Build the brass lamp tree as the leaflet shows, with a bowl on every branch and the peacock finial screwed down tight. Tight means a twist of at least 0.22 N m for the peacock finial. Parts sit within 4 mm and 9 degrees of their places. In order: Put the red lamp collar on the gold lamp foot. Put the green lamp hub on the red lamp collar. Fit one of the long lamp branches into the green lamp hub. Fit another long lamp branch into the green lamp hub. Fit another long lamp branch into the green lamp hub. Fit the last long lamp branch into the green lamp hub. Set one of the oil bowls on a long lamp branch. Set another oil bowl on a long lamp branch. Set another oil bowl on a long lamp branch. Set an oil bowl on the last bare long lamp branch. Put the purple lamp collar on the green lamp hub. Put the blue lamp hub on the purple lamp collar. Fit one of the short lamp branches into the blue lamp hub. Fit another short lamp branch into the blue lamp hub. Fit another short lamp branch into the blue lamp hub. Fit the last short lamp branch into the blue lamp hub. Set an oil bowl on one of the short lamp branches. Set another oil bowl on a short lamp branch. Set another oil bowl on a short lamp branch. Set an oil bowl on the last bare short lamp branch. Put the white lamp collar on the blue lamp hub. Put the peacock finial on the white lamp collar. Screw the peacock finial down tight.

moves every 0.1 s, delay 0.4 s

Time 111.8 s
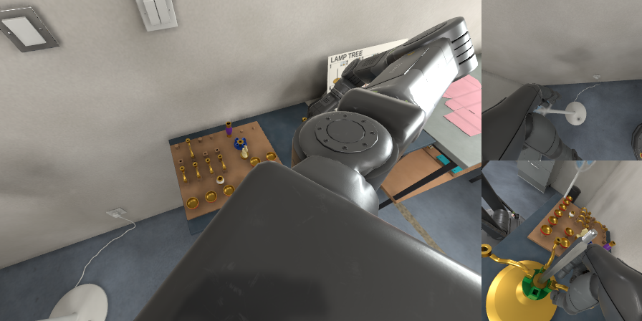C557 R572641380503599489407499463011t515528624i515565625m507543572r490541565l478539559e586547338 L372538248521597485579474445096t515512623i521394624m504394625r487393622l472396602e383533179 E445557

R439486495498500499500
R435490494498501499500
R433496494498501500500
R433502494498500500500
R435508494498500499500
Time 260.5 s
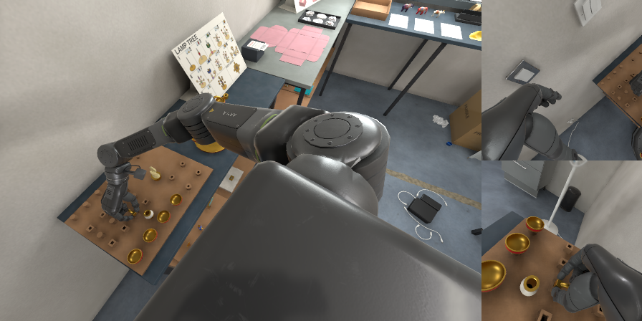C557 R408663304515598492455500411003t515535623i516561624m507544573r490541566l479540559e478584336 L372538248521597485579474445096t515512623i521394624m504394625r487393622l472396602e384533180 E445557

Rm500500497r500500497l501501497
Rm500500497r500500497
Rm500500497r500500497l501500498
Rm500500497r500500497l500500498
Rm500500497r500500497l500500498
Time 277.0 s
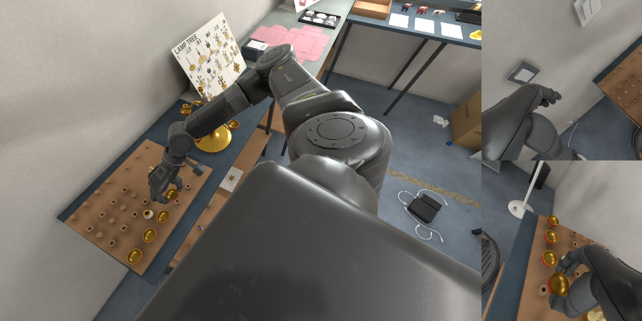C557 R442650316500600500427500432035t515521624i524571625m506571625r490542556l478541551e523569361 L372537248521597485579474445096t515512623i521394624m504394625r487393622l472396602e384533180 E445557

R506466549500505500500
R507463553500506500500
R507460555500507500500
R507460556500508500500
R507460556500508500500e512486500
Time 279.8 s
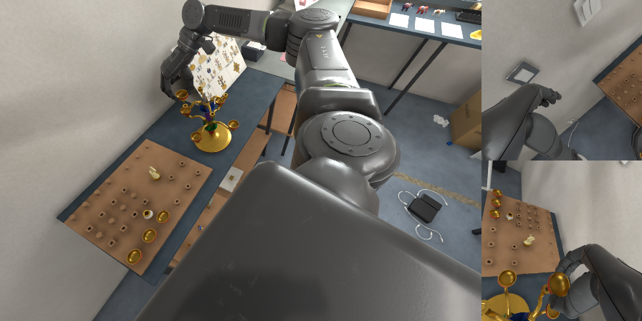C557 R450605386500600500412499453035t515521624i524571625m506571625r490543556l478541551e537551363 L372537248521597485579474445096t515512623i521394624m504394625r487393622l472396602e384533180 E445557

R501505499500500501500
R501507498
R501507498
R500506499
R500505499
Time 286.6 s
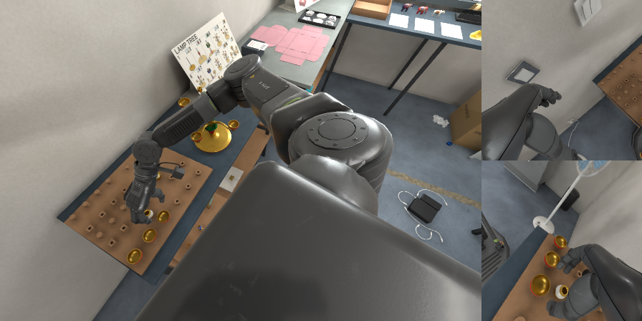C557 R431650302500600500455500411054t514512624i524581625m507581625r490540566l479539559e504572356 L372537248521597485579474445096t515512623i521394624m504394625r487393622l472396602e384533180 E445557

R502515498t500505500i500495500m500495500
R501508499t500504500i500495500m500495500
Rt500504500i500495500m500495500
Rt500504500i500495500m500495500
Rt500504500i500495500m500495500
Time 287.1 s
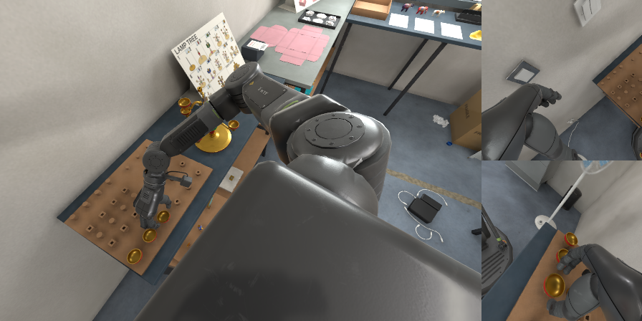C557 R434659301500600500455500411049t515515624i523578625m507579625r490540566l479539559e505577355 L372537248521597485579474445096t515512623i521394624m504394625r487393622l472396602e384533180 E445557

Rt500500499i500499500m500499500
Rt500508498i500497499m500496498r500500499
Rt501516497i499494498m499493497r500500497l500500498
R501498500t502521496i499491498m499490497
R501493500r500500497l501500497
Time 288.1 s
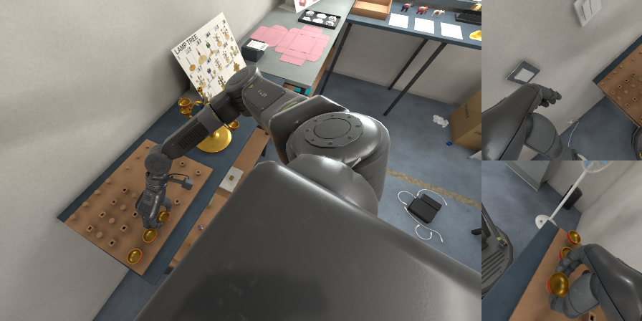C557 R435661300500600500455500411035t515521624i524571625m506571625r490540563l479539557e505578354 L372538248521597485579474445096t515512623i521394624m504394625r487393622l472396602e384533180 E445557

R501486499r500501498l500501498
hold
hold
Rt500514497r500501499l500501499
R501499500
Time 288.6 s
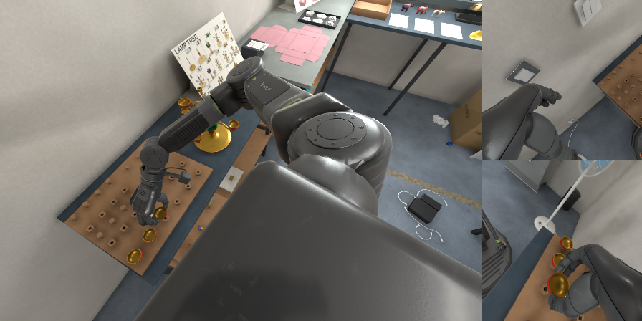C557 R435652300500600500455500411036t515520624i523571625m506571625r490540559l479540553e506573356 L372537248521597485579474445096t515512623i521394624m504394625r487393622l472396602e384533180 E445557

R501495501
R502489502r499501499e501491503
R505483508500501500500
R510480517500502500500
R515477527500504500500
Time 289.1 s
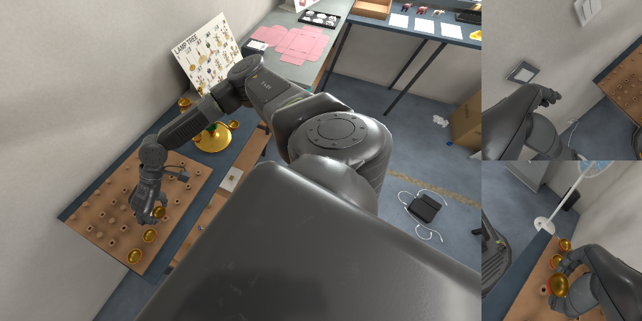C557 R435651300500600500455500411036t515520624i523571625m506571625r490542557l478541551e506573357 L372538248521597485579474445096t515512623i521394624m504394625r487393622l472396602e384533180 E445557

R519475537500506500500
R523471544500508500500
R525469549500510500500t501515497r500501499
R526467551500512500500t501514497e547478504
R526467551500513500500t501516496i499492498m500492497e546478501
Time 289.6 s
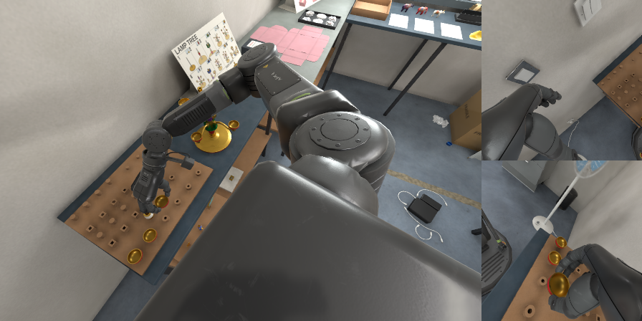C557 R439642308500600500452500412036t515520624i523571625m506571625r490542556l478541551e513568360 L372538248521597485579474445096t515512623i521394624m504394625r487393622l472396602e384533180 E445557

R526466551500514500500t502518496m500491497e544479498
R527466552500515499500t502520495i499490498m500490497
R526466551500515499500i499491498
R526466552500516500500
R526467551500515500500t501518496i499492498m500491497
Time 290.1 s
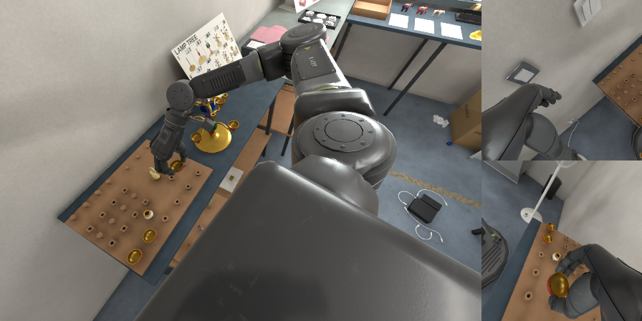C557 R450627333499600500436500423035t515520624i523570625m506571625r490543556l478541551e535558362 L372538248521597485579474445096t515512623i521394624m504394625r487393622l472396602e384533180 E445557

R526466551501515500500t501516497m500492498
R526468552501514499500t501515497i499493498
R527472553500514499500
R528479554500513499500t501516497
R528485555500512500500t502517496i499492498m500491497
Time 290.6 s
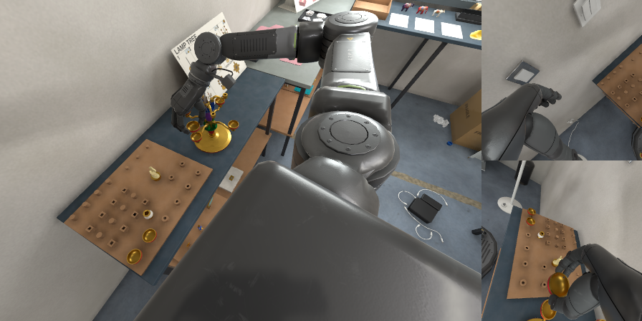C557 R463610359499600500418499443035t515521624i524571625m507571625r490543556l478541551e554551359 L372537248521597485579474445096t515512623i521394624m504394625r487393622l472396602e383533180 E445557

R526491552501509500500
R523496546501507500500
R519502537501505499500t501519496i499491499
R514509528t501520495i499491498m499490496
R509513517501502499500m499490497e495500503
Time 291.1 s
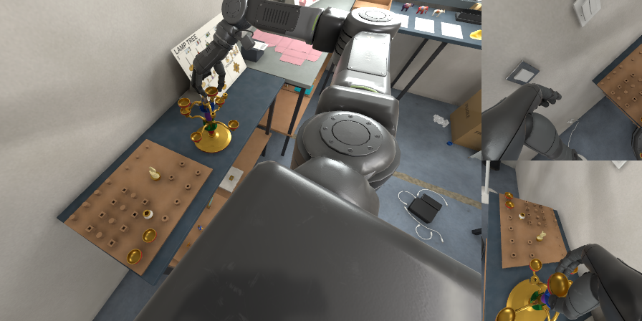C557 R476600386499600500407499462035t515521624i524571625m507571625r490543556l478541551e562549356 L372537248521597485579474445096t515512623i521394624m504394625r487393622l472396602e383533180 E445557

R504515508e496499502
R501511502
Rt501514498i499494499m500493498
R501500498
hold
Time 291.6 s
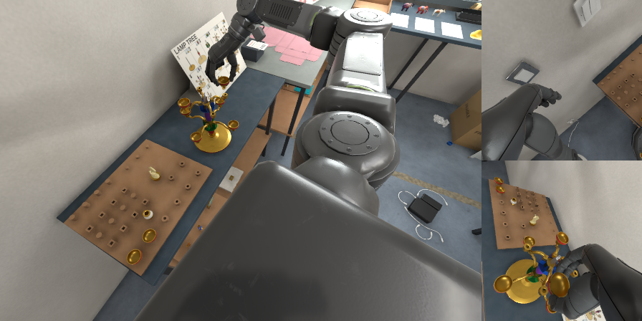C557 R484603402500600500405501469035t515521624i524570625m506571625r490543556l478541551e559549357 L372537248521597485579474445096t515512623i521394624m504394625r487393622l472396602e383533180 E445557

Rt501514497
hold
hold
R499498498
hold
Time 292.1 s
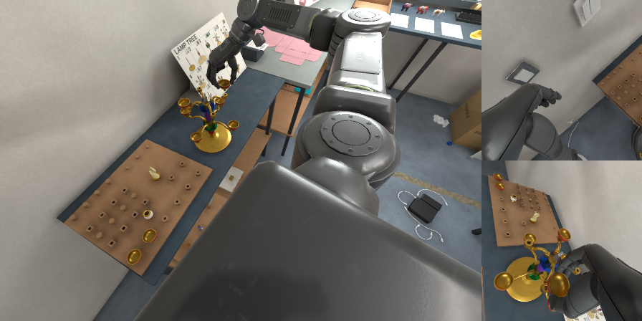C557 R484606402501600501405501469036t515520624i523571625m506571625r490543556l478541551e558549357 L372538248521597485579474445096t515512623i521394624m504394625r487393622l472396602e383533180 E445557

hold
R500498498
hold
R500498498
R500499498
R500502498500500501500
R501505498
R501507498
R501507497
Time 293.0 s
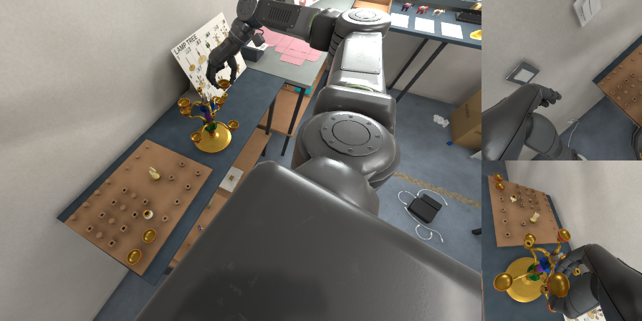C557 R484606402501600501405501469036t515520624i523571625m506571625r490543556l478541551e558549357 L372538248521597485579474445096t515512623i521394624m504394625r487393622l472396602e383533180 E445557

R500505497
R500504498
R500504499
R500504499
hold
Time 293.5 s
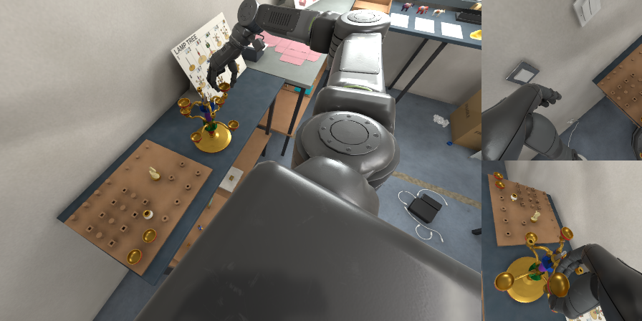C557 R484609401500600501405500469036t515520624i523571625m506571625r490543556l478541551e559550357 L372538248521597485579474445096t515512623i521394624m504394625r487393622l472396602e383533180 E445557

hold
hold
R500500498
R500502498
R500504499
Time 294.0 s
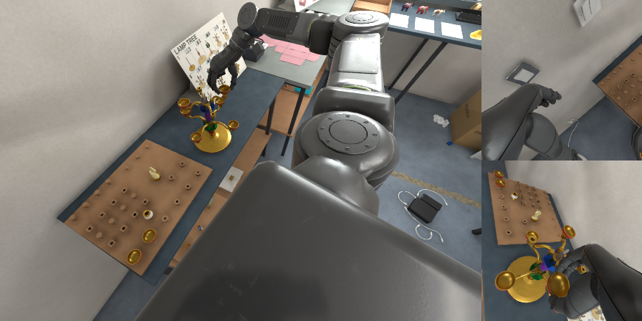C557 R484611401500600501405500469036t515520624i523571625m506571625r490543556l478541551e558550357 L372538248521597485579474445096t515512623i521394624m504394625r487393622l472396602e383533180 E445557

R500504499t501511498i499495499m500495498
Rt500504500i500498500m500498500
Rt500499500i500501500m500501500
Rt500499500m500501500
Rt500499500i500502500m500502500
Rt500498500i500503500m500503500
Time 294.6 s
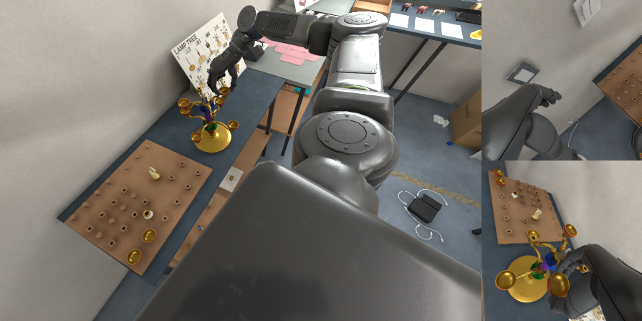C557 R484613401500600501405500469036t515520624i523571625m506571625r490543556l478541551e558551357 L372538248521597485579474445096t515512623i521394624m504394625r487393622l472396602e383533180 E445557

Rt500495500i500506500m500506500r500499501l500499501
Rt500494500i500507500m500507500r500499502l501498503
Rt500497500r500498506l501498505
Rr500499504l500500504
Rr500497504l500500503
Rr500498503
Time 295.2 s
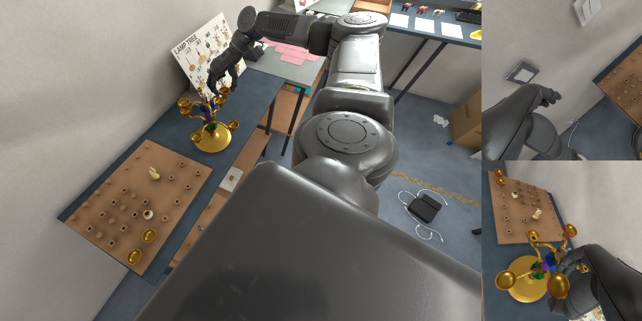C557 R484613401500600501405500469045t515516625i524575625m506576626r490543556l478541551e558551357 L372538248521597485579474445096t515512623i521394624m504394625r487393622l472396602e383533180 E445557

Rr500499503l500500502
hold
R500497499l501500502
R500491499r500501501l501500501
R500484498r500501501
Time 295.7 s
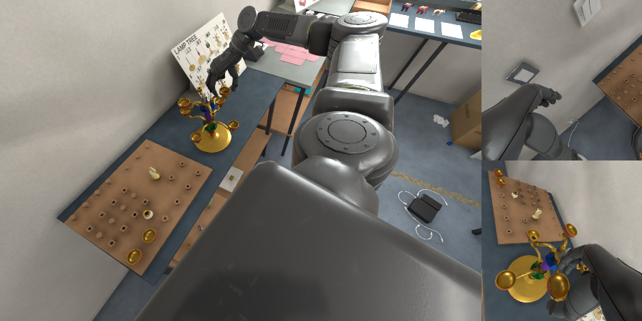C557 R484613401500600501405500469053t515513625i524580625m506581626r490539563l478539557e558551357 L372538248521597485579474445096t515512623i521394624m504394625r487393622l472396602e383533180 E445557

R498479494r500501501l500500501
R495478488500499500500i500501500m500501500
R489485478500498500500
R483492469500496500500i500501500
R477498457500495500500
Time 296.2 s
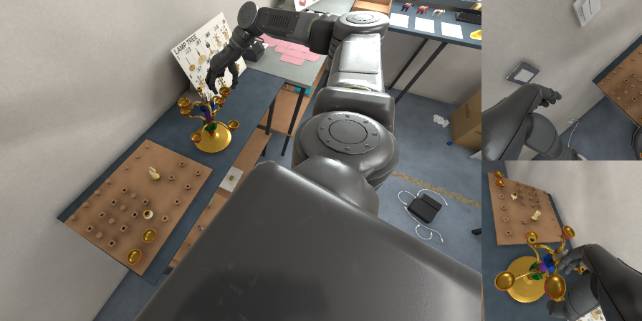C557 R484610401500600501405500469053t515513625i524580625m506581626r490540565l479540559e559550357 L372538248521597485579474445096t515512623i521394624m504394625r487393622l472396602e383533180 E445557

R473500449500493500500
R469504442500491500500
R468508440500489500500
R467514439499487500500e483501508
R468518440499487500500
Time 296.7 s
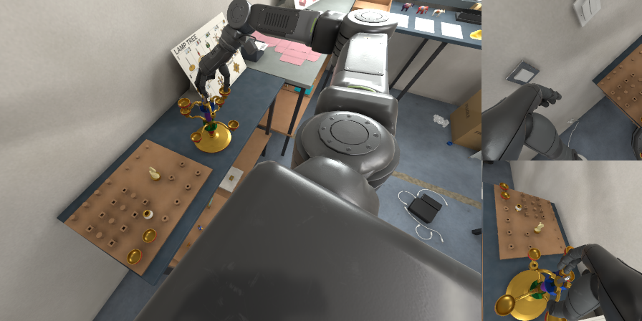C557 R476605387500600501407500464053t515513625i524581625m506581626r490540566l478540560e561549356 L372538248521597485579474445096t515512623i521394624m504394625r487393622l472396602e383533180 E445557

R468522441500486500500
R469524442500486500500
R469525441500485501500
R469525442499485501500
R469525442499485501500e454511506
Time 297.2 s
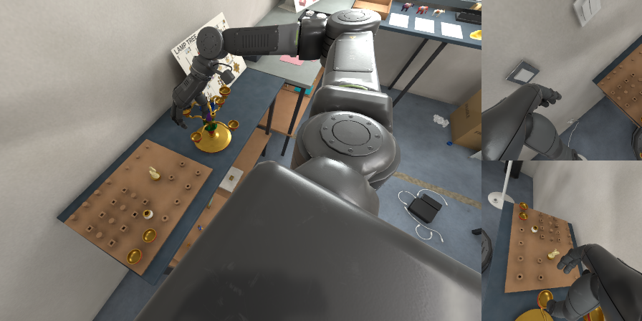C557 R461612359500600501416501446053t515513625i524581625m506581626r490540566l478540560e555550359 L372537248521597485579474445096t515512623i521394624m504394625r487393622l472396602e383533180 E445557

R469525443500486500500
R470524443500487500500
R470525442500487500500
R470525443500488501500
R470525443500489501500e443519485
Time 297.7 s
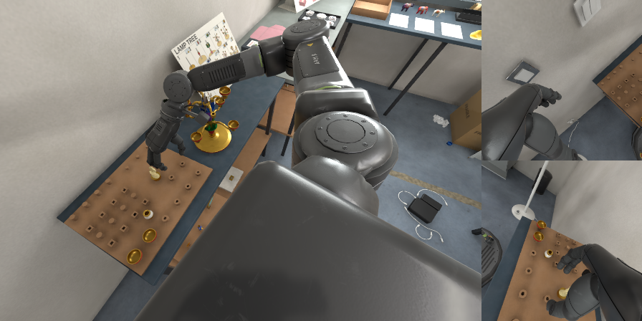C557 R445625330500600500432500426053t515513625i524581625m506581626r490540566l478540560e536556363 L372537248521597485579474445096t515512623i521394624m504394625r487393622l472396602e384533180 E445557

R472523446500491501500e446516482
R474521452500493501500e452515480
R481521461500495501500
R488521471500497501500
R496519483
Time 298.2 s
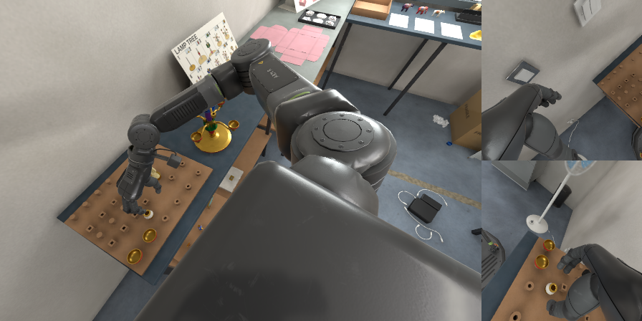C557 R430638302500600500449500414053t515513625i524581625m506581626r490540566l478540560e508565359 L372537248521597485579474445096t515512623i521394624m504394625r487393622l472396602e384533180 E445557

R501516491
R503509498
hold
hold
hold
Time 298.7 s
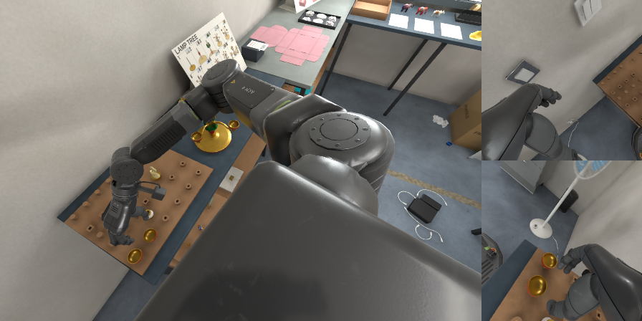C557 R423648287500600500455500411053t515513625i524581625m506581626r490540566l478540560e492572351 L372538248521597485579474445096t515512623i521394624m504394625r487393622l472396602e384533180 E445557

hold
hold
R502499501
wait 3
R505506498
R509513497
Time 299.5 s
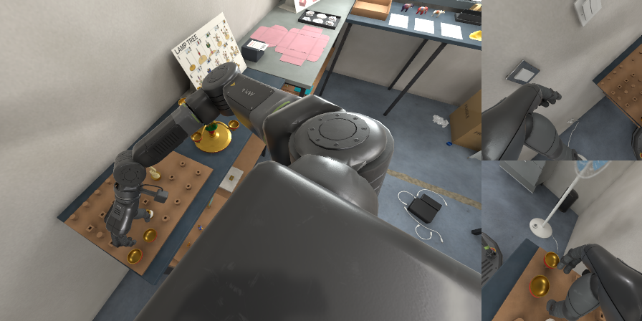C557 R423650287499600500455500411053t515513625i524581625m506581626r490540566l478540560e492574351 L372538248521597485579474445096t515512623i521394624m504394625r487393622l472396602e384533180 E445557

R511521496
R509523497t500503500i500497500m500497500
R507522498t500505500i500495500m500495500
R503516499500500500500i500495500m500494500e498507496
R501508500t500504500i500495500m500494500
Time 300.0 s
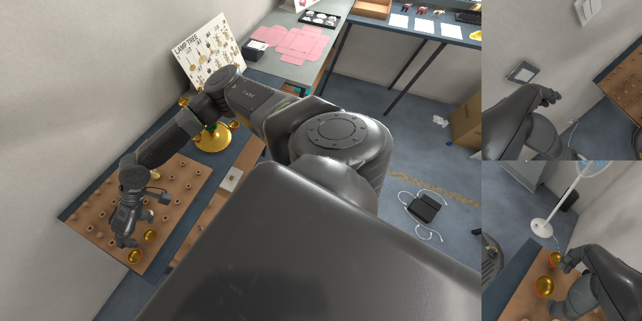C557 R425653286500600500455500411053t515513625i524581625m506581626r490540566l478540560e493575350 L372538248521597485579474445096t515512623i521394624m504394625r487393622l472396602e384533180 E445557

Rt500504500i500495500m500494500
Rt500504500i500495500m500494500
R501499500t500505500i500495500m500499500
Rt500504499i500499500m500498499
Rt501511498i499496499m500494498r500500498l500500498
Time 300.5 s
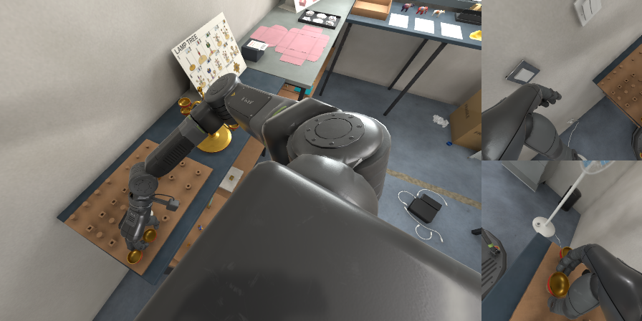C557 R427662285500600500455500411041t515518625i524574625m506574626r490540566l478540560e493580349 L372537248521597485579474445096t515512623i521394624m504394625r487393622l472396602e384533180 E445557

Rt502518496i499492498m500490497r500500497
R501498500t502520495i499490497m499489496r500500497l501500497
R501493500t501521495i499489498m499488496r500500497
R501487500r500500497l501501498
R501482500r500500497l501500498
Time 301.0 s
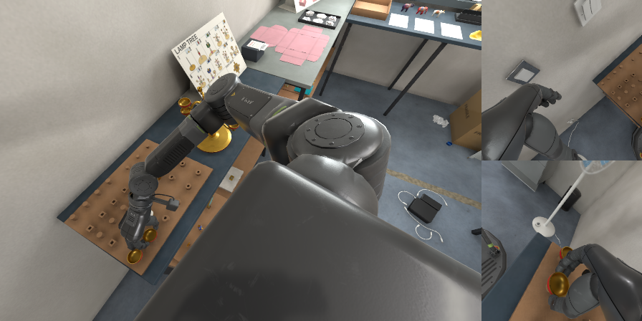C557 R427662285500600500455500411036t515521624i524572625m507572626r490540565l478540559e493580349 L372537248521597485579474445096t515512623i521394624m504394625r487393622l472396602e384533180 E445557

R501480500t501514497i499493498m500492498r500500497l500500498
R501479500l500500498
R501480500r500501497l500500498
R501486500l500501498
hold
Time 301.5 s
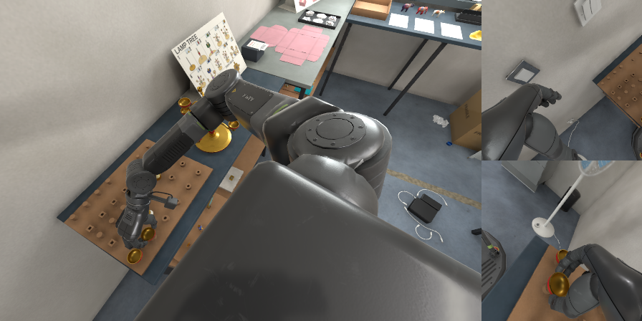C557 R427657285500600500455500411035t515521624i524571625m506571625r490540560l479540555e493578350 L372537248521597485579474445096t515512623i521394624m504394625r487393622l472396602e384533180 E445557

hold
Rt500515497r499501499l500501499
hold
R501495501
R502488502t501515497r500502499
R506482509
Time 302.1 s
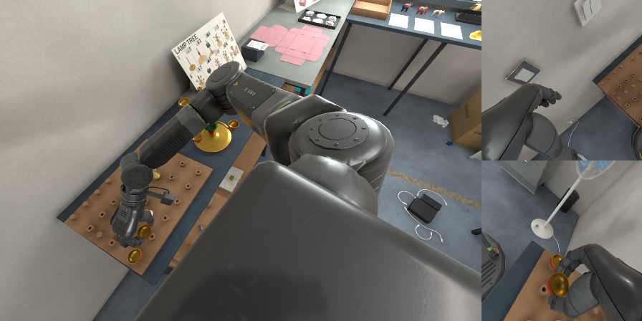C557 R427651285500600500455500411036t515521624i524571625m506571625r490541557l478541552e494574351 L372537248521597485579474445096t515512623i521394624m504394625r487393622l472396602e384533180 E445557

R511481518500501500500e516485512
R517480531500503500500e528483516
R522478540500505500500e538482518
R527475547500507500500e547480518
R529472551500508500500t501516497m500491498
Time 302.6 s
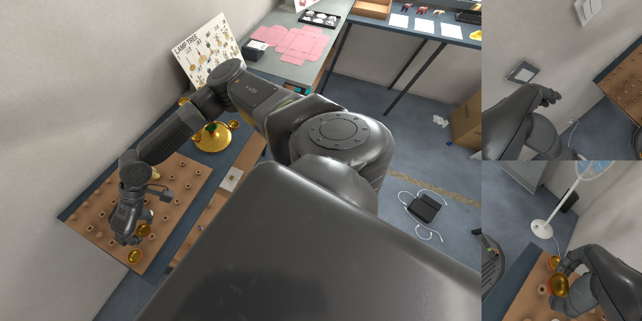C557 R428647287500600500455500411035t515521624i524571625m506571625r490543556l478542551e495572353 L372537248521597485579474445096t515512623i521394624m504394625r487393622l472396602e384533180 E445557

R530470553500509500500t501518496i499492499m500490497
R530470554501510500500t501520495i499490498
R530470555501511500500t501521495m500489496
R530470555501512499500
R530470555500512499500t502521495
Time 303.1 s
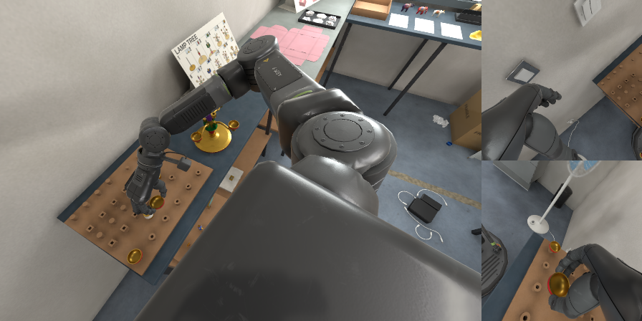C557 R438636306499600500447500415035t515521624i524571625m506571626r490543555l478542551e515563361 L372538248521597485579474445096t515512623i521394624m504394625r487393622l472396602e384533180 E445557

R530470554500512500500e544483493
R530470554501511500500
R530470554501511500500
R529471553501509499500t501519496i499491498m500490497
R528472551500508499500t502521495i499490498m500489497
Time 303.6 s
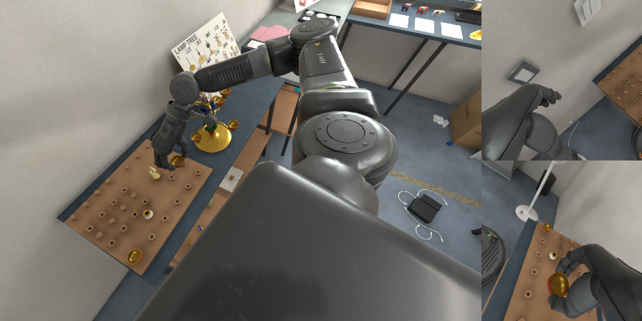C557 R453622334499600501431500427035t515521624i524571625m506571625r490543555l478542551e542555362 L372537248521597485579474445096t515512623i521394624m504394625r487393622l472396602e383533180 E445557

R525474546500507499500
R522478540501506500500
R517485531501504500500t502519496i499491498m499490497
R513495523t501515497i499493498m499492497
R508504514
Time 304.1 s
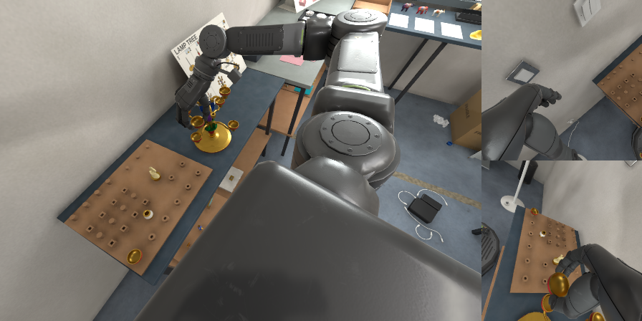C557 R467608361499600502420500440035t515521624i524571625m507571626r490543555l478542551e558550357 L372538248521597485579474445096t515512623i521394624m504394625r487393622l472396602e383533180 E445557

R504511507
R502511502i499493499
hold
hold
hold
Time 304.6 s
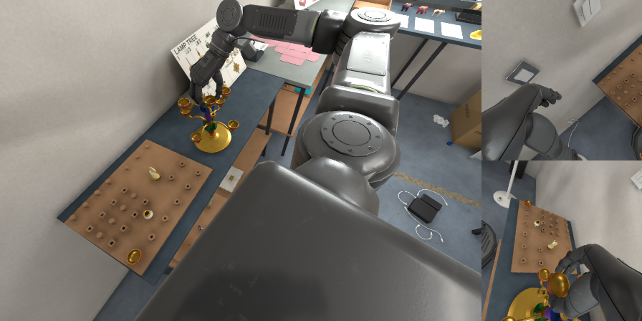C557 R475603376499600502416500445035t515521624i524571625m506571625r490543555l478542551e561549356 L372538248521597485579474445096t515512623i521394624m504394625r487393622l472396602e383533180 E445557

hold
hold
R499499498
R498499497
hold
R500498498
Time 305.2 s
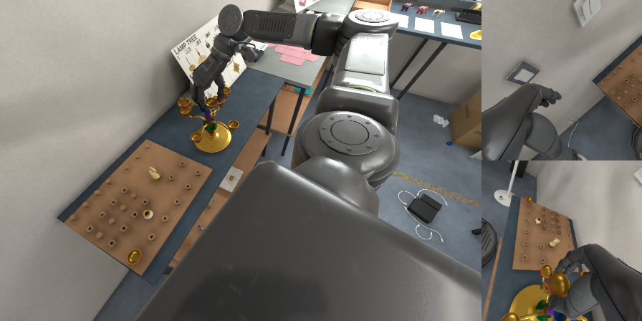C557 R475606377500600502417501445035t515521624i524571625m506571625r490543555l478542551e561549356 L372538248521597485579474445096t515512623i521394624m504394625r487393622l472396602e383533180 E445557

hold
hold
R500502499
R501505498499500500500
R501508498
R501507498499500501500
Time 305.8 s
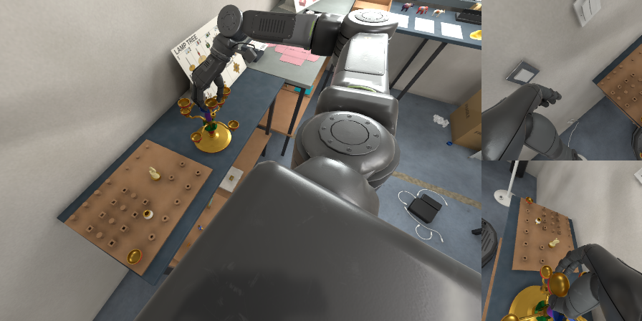C557 R475606376500600502417501445035t515521624i524571625m506571625r490543555l478542551e561549356 L372538248521597485579474445096t515512623i521394624m504394625r487393622l472396602e383533180 E445557

R500506498
R500505499
R500504499
R501503499
R501502498
